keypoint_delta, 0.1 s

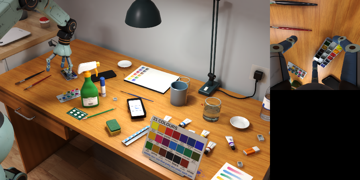R -418 824 1441, -26 95 -15, 84 30 45, 108, tips 0 -62 147, 53 31 147, -54 31 147. Base. Camera 1615, -1 56 83, 100 1 0

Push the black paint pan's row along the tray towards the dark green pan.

R501502503493501506507502498t500500500i501500500m499500500 B500500500
